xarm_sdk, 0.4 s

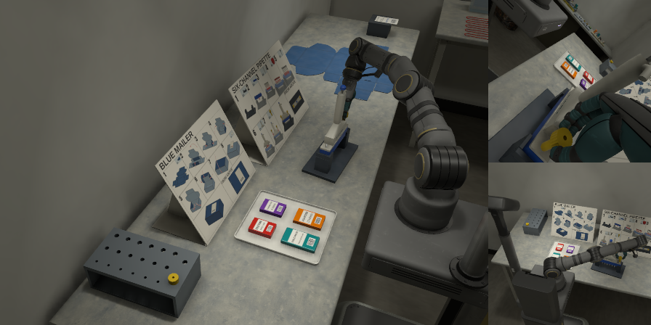R 362 -368 153, 0 0 -100, 12 99 0, 21, tips 13 22 105, 20 56 105, 5 55 105. Base. Camera 172 975 991, 30 -72 -63, -92 -39 2
arm.set_servo_cartesian([362.2, -367.8, 152.8, -180.0, -0.1, 173.1])
arm.set_gripper_position(217)
arm.move_thumb(12.7, 22.3, 104.6)
arm.move_index(20.2, 55.7, 105.2)
arm.move_middle(5.2, 55.4, 105.4)
base.move(0.0, 0.0, 0.0)

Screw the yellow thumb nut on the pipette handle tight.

arm.set_servo_cartesian([362.4, -368.0, 152.5, -180.0, -0.1, 138.8])
arm.set_gripper_position(23)
arm.move_thumb(13.9, 38.2, 99.1)
arm.move_index(18.8, 49.5, 102.7)
arm.move_middle(5.2, 49.6, 102.0)
base.move(0.1, 0.2, 0.0)
